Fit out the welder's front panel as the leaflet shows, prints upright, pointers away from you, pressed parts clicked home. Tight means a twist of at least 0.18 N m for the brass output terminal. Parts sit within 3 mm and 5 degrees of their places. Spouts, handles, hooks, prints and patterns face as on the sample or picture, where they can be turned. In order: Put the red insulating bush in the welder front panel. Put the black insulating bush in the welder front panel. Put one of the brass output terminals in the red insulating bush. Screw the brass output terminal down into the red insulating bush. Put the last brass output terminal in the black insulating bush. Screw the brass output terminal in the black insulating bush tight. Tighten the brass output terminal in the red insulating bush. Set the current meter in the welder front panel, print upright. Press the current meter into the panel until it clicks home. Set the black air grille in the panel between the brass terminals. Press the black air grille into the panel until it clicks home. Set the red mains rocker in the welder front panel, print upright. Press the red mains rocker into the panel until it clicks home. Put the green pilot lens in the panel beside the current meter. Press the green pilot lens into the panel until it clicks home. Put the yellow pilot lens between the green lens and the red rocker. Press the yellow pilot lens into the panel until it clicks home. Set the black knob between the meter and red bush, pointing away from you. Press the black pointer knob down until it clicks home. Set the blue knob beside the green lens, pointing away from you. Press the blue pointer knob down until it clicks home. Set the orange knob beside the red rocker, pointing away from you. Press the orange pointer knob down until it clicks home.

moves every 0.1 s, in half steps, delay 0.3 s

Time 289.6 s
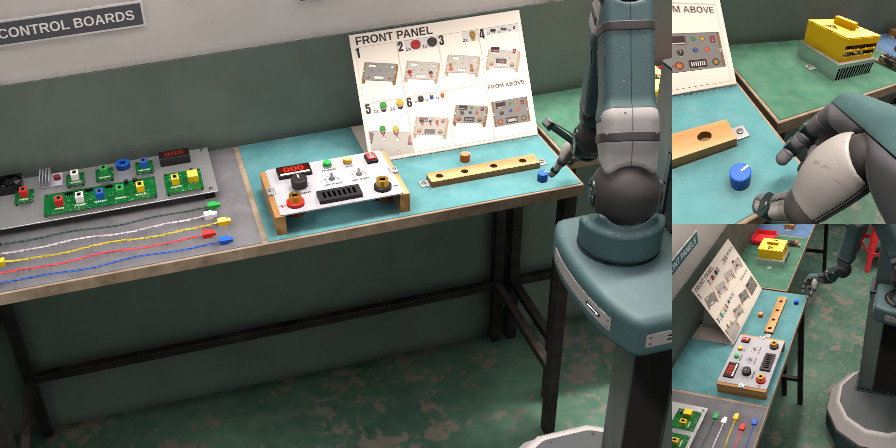C534 R603764692458585533562500579020t515522625i515571625m506544574e608637625

R477528527
R488530512
R498528502
R500524500500500500500
hold
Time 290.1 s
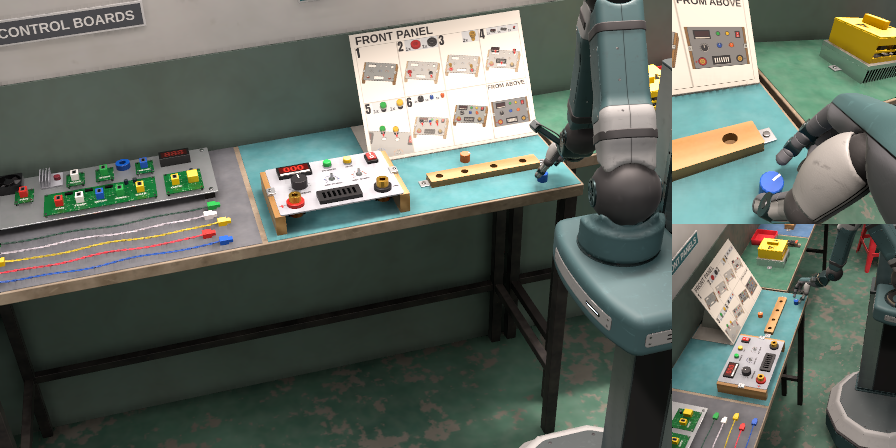C534 R597770699457585530557500582020t515522625i515571625m506544574e606643633

R500504500
hold
Rt500506500i500495500
hold
Rt500506500i500495500
Rt500505500i500495500
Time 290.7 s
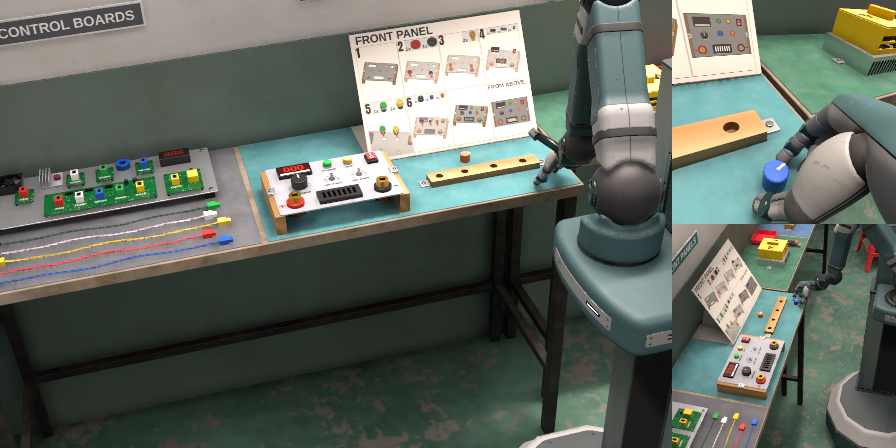C534 R597773699457585530557500582020t515522625i515571625m506544574e606645636

Rt500504500i500495500
Rt500502500i500497500
Rt500503499i500496499
Rt501508498i501493498m500500497
Rt501511497i502490497
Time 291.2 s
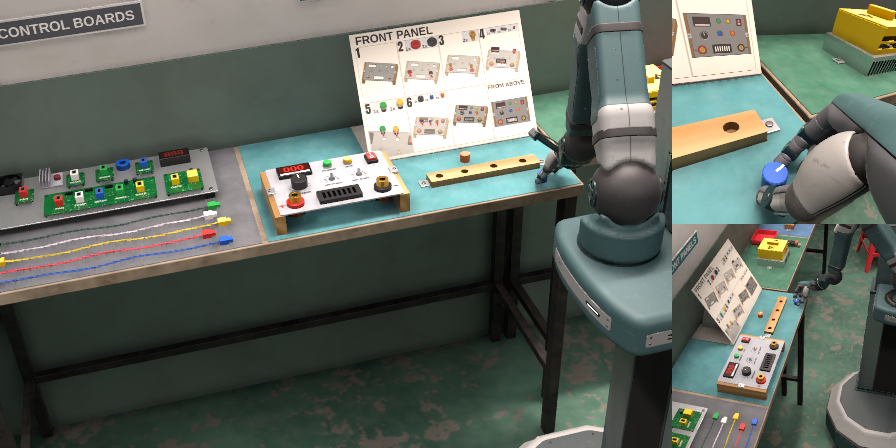C534 R597773699457585530557500582010t515529625i515564626m506544574e606645636

Rm500500497
Rt501512497i502489497m500500497
Rt501511497i501489497m500500497
Rm500500497
hold
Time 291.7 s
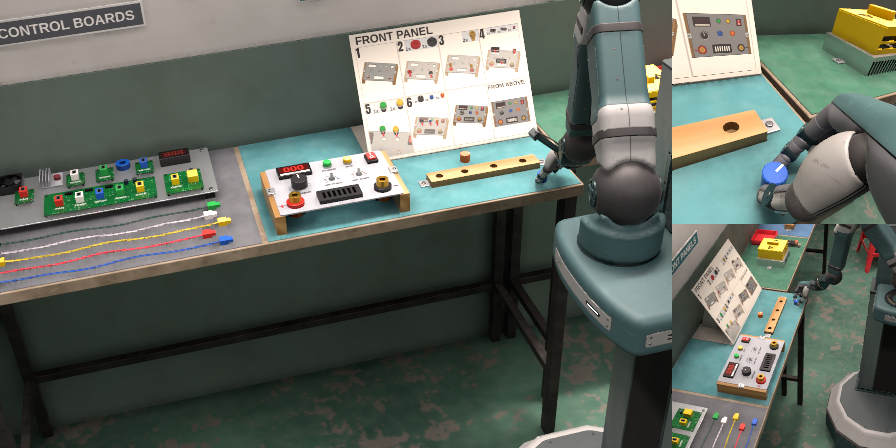C534 R597773699457585530557500582008t515531624i516563625m506544571e606645636

Rm500500497
R500500500498498498500
R500500502495492493500
R498498502492488487500m500500497
R497498504490482484500
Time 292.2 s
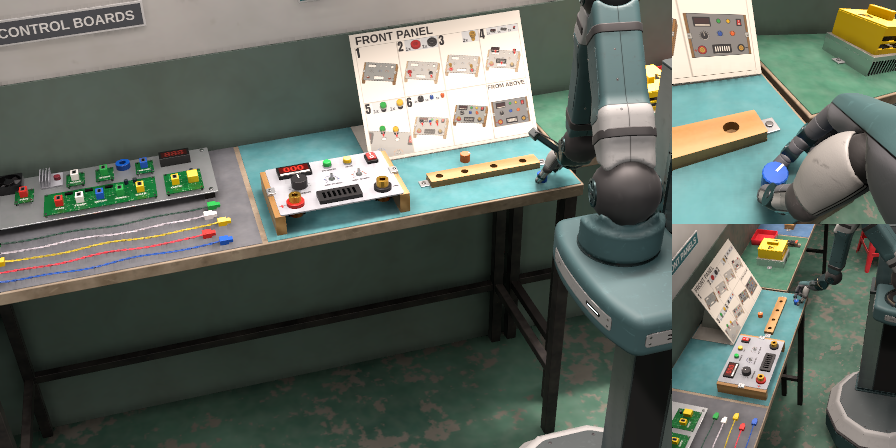C534 R597773699457585530557500582008t515531624i515563626m507544566e606645636

R497500504489480482500
R497500504489478480500
R498500502489476480500
R496502501491474478500
R495502503493472479500
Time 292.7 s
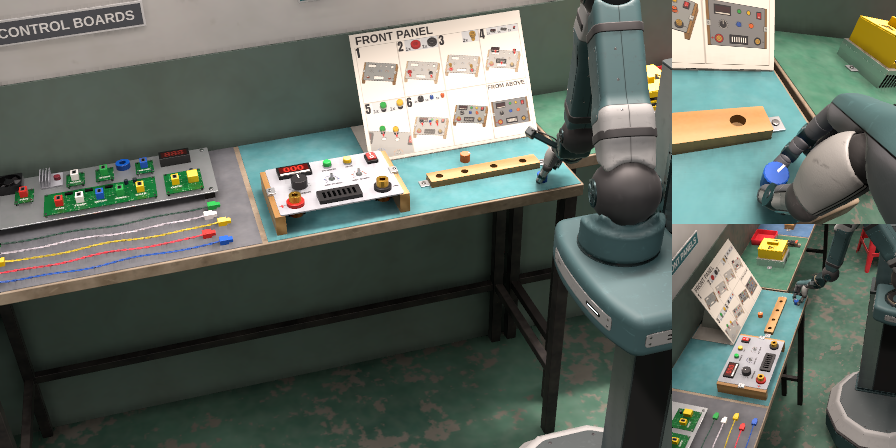C534 R597773700465592518545500589008t515531624i515563626m507544563e605643633

R495502503493472479500
R496500501493472479500
R496502501495470479500
R494502501496468477500
R494502501498468477500
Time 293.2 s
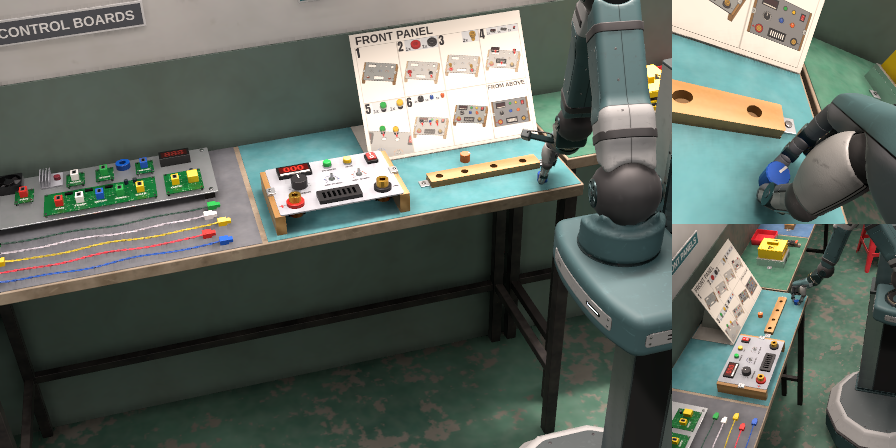C534 R597773700481598505522499597008t516531624i515563626m507544563e605642632

R496502499500468478500
R496502497500468478500
R494502497502468478500
R494504497504468478500
R494504497504468478500
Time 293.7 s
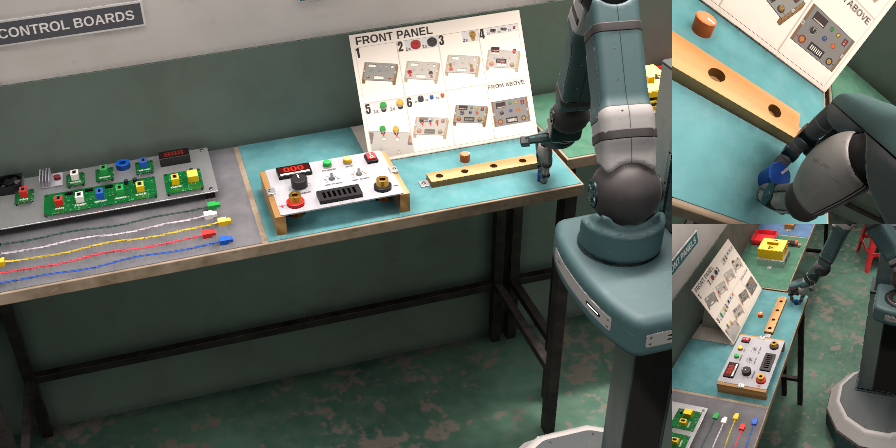C534 R597773700503600501491499600008t516531624i515563626m507544563e603642632

R496504497506468479500
R497504495505472481500
R497504495505478485500
R498504498504484488500
hold
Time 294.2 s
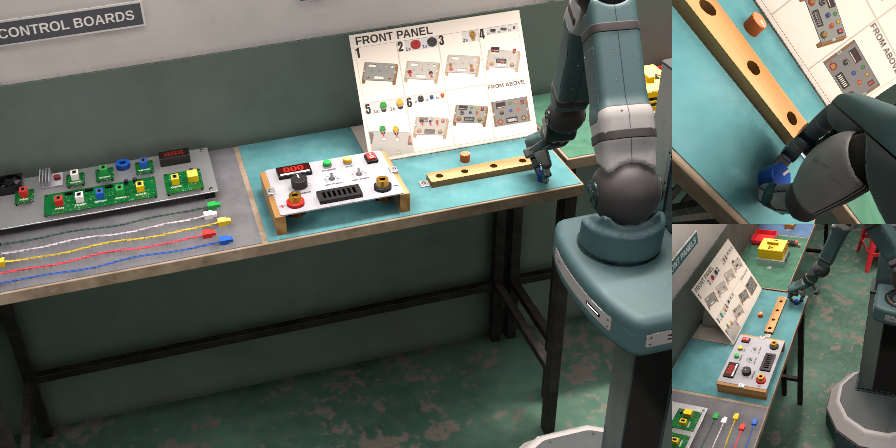C534 R596773700520598508466499594008t516531624i515564626m507544563e602642632

R500502498
hold
Rt499510497m500501500
R496494499t500515495i503483494
R488478498500498500500t501520493i504478492
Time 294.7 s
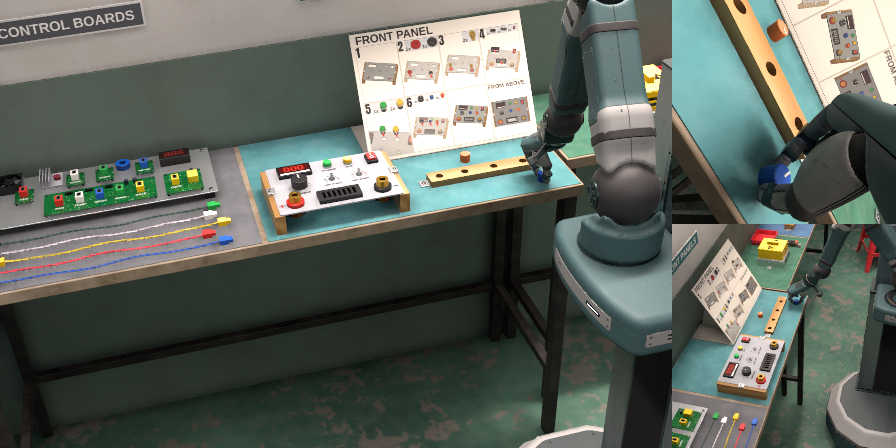C534 R596773700525596512457500590008t516531624i515564626m507544563e602642632

R466464498500492500500t501520493
R433460499500486502500
R405466498497484504500
R391472498497486508500
R385476499494490511500
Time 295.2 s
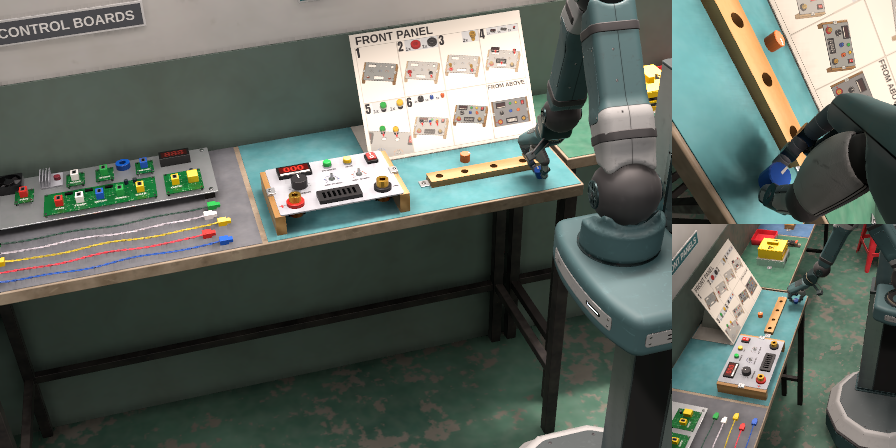C534 R591768699525596513454500589007t514531624i516563625m507545563e599639627

R383480499491496515500t505520493
R380482501489500516500
R380480501489502516500
R383480499491502517500
R383480499491502517500
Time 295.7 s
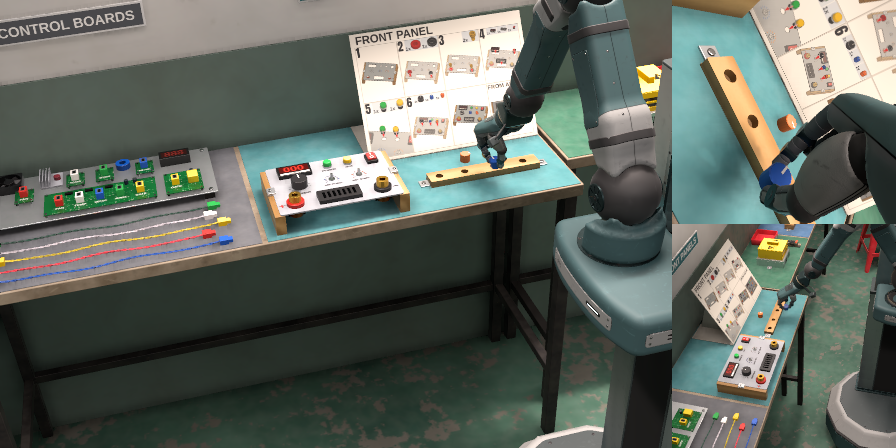C534 R563762699515598509446500584007t514532624i516563625m507545563e590638623

R381482499491500515500
R379480498494494511500
R383482497497490506500
R391482496499486504500
R410486495500486502500
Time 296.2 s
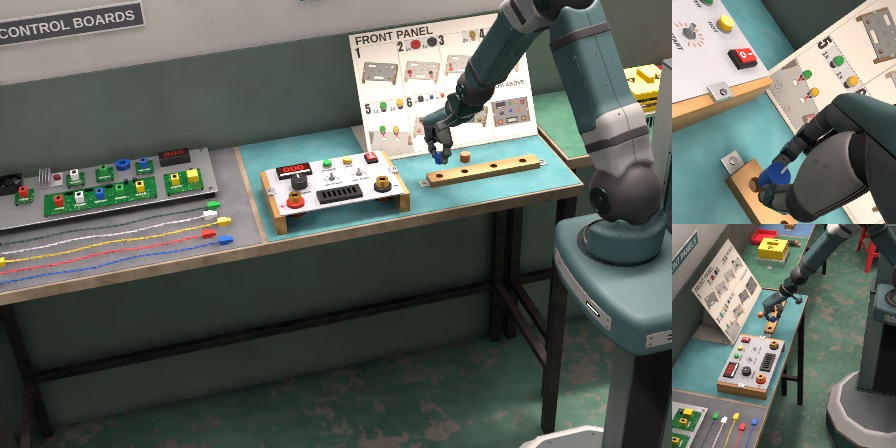C534 R533757699502600501447500585007t514532624i516563625m507545563e580641623

R434490497500490500500
R460494497500494500500
R480496497
hold
Rt505520493
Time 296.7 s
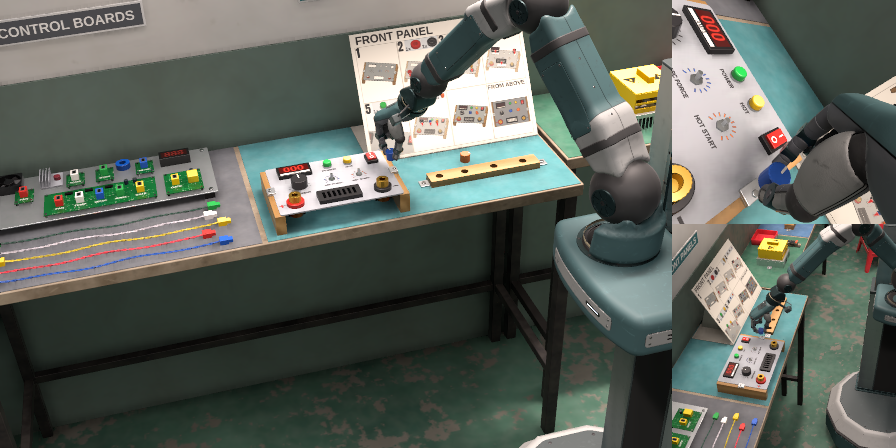C534 R509753699501600500438501578007t514532624i516563625m507545563e572645624

hold
B505500500
B517500500
B533500500
R496502499 B544500500
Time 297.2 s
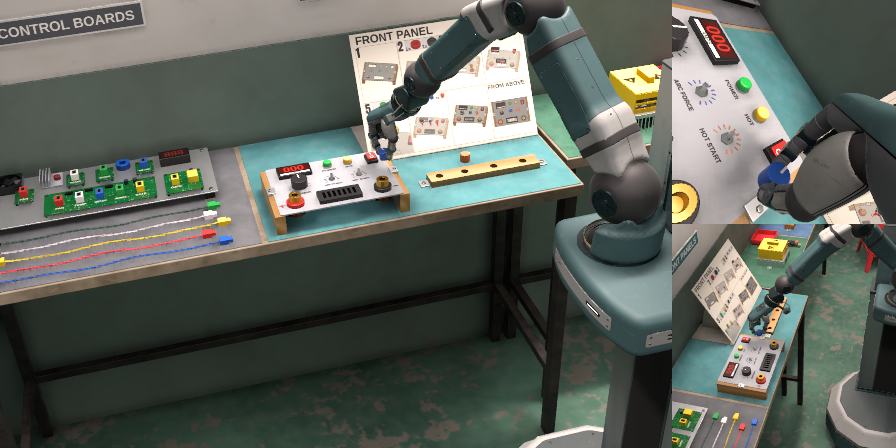C534 R508753698500600500438500578007t516531624i516563625m507545563e572645624

B545500499
B535500499
B518500500
hold
hold
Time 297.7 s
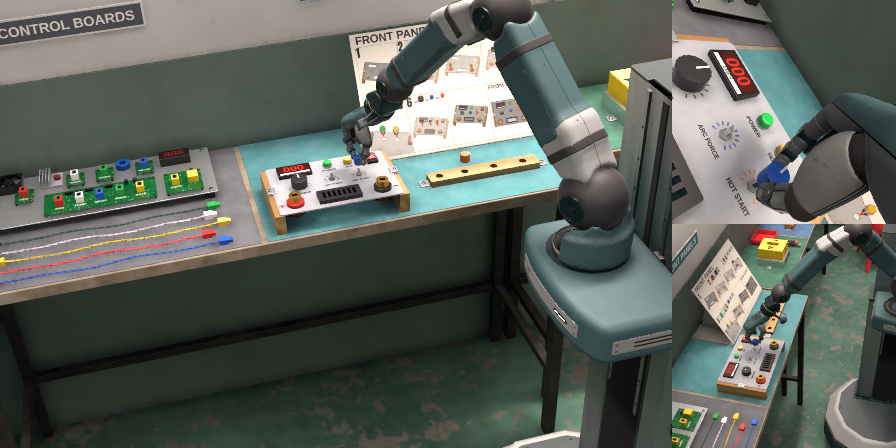C534 R491753694501600500438500578007t517531624i516563625m507545563e553645619

hold
hold
hold
hold
R488500498499504506500
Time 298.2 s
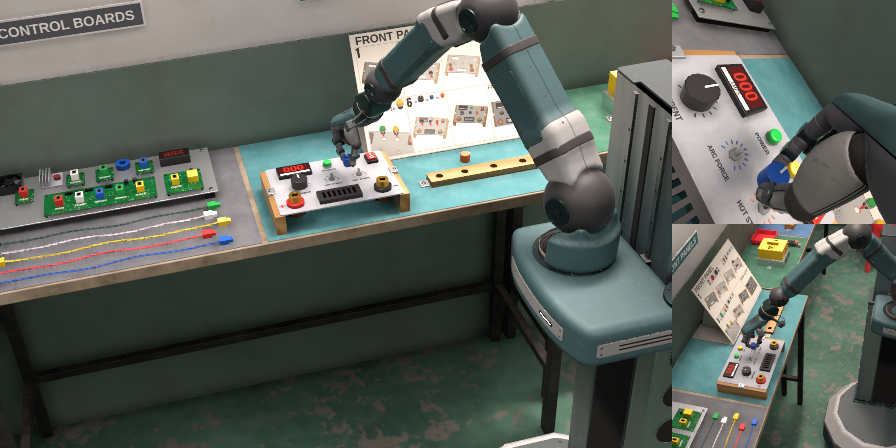C534 R488753693500600500438500578007t517531624i516563625m507545563e552645619

R475500494498510510500
R467502492495514515500t501520493
R465504492495516517500
R471510493498510514500
R481514495
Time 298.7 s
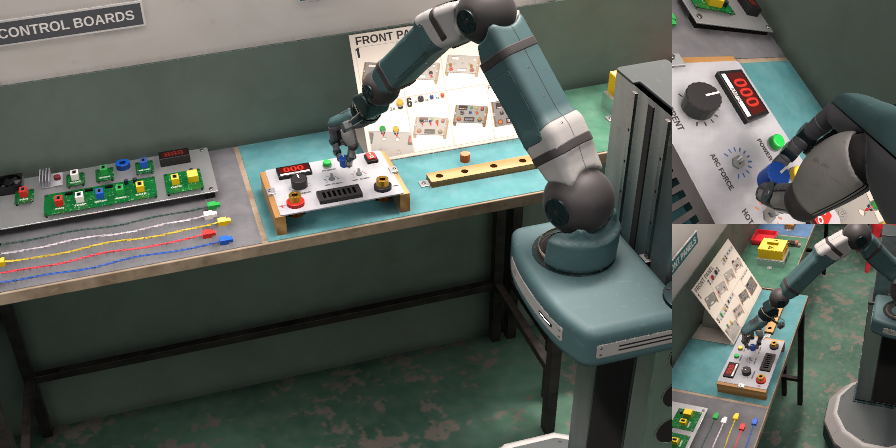C534 R485753693495600499441498581007t517531624i516563625m507545563e551646619

R490512496
hold
hold
R500500500
hold
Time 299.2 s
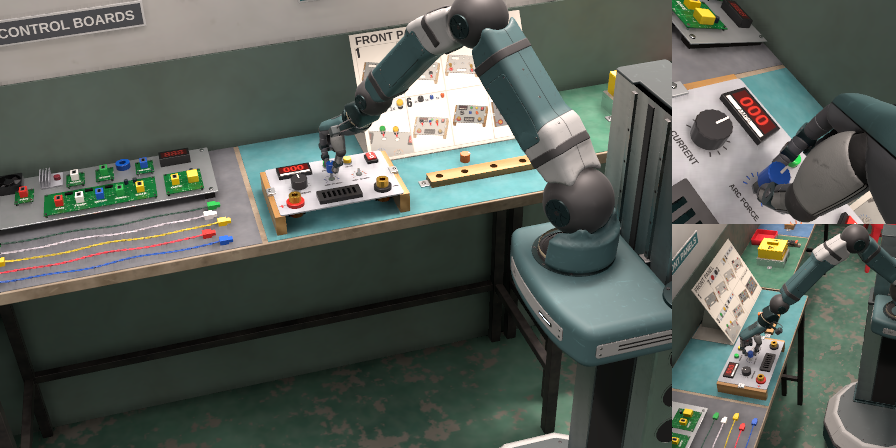C534 R479755691488599498446495584007t516531624i516563625m507545563e548647620

R500504500500498500500
R500504500502498498500
R500504502
hold
R500500500
hold
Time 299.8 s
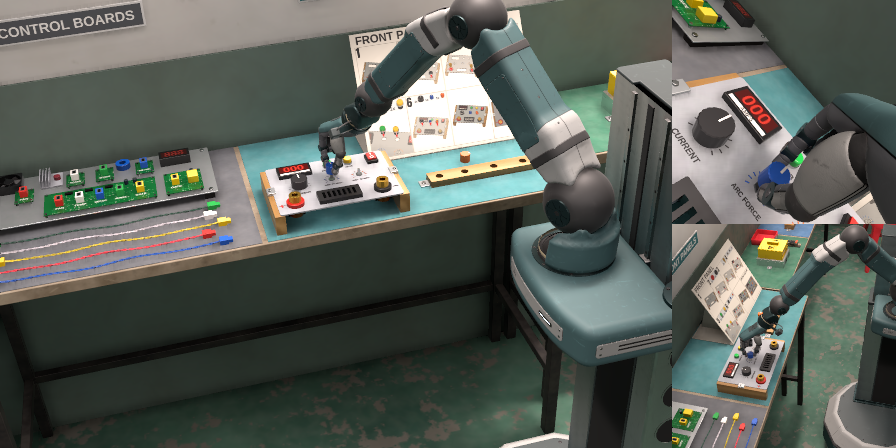C534 R479756692488599498445495584007t516531624i516563625m507545563e548648620

hold
R500502500500500500500
hold
R500504500
R500506500
R500508500
R500510498
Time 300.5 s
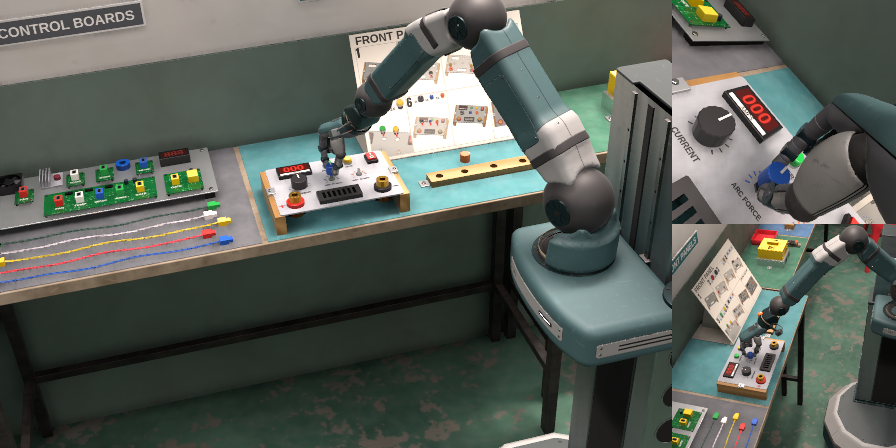C534 R479757692488599498445495584007t516531624i516563625m507545563e548648620

R500510498
R500510498t504520493
hold
hold
hold
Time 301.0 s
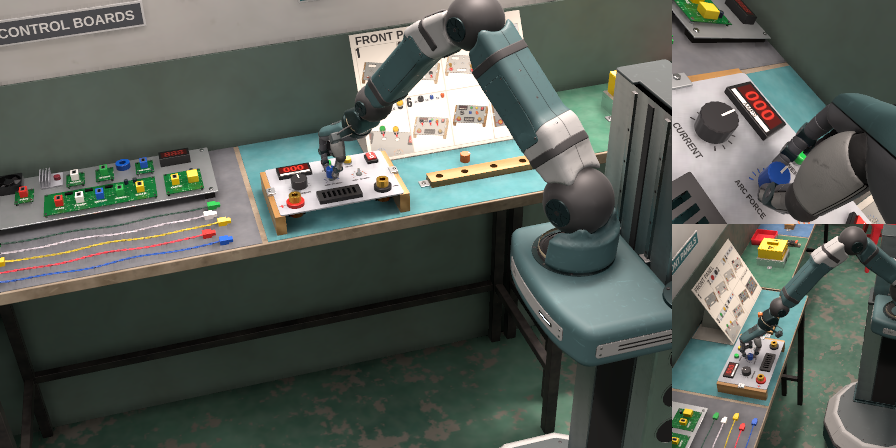C534 R479759692488599498445495584007t515532624i516563625m507545563e547649621

Rt501510497i501489496
Rt499500500i500499500
Rt500498500i500502500
Rt500496500i500503500
R500500500t500493500i500505500m500499503
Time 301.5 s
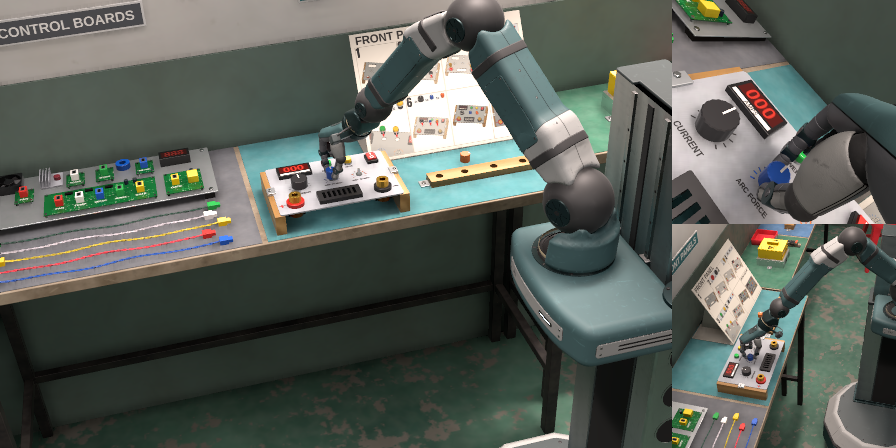C534 R479759691488599498445495584008t516531624i516564626m507545563e547649621

Ri500505499m500499506
Ri500503500m500500506
Rt500499500m500500506
R500492500m500500505
R500480500
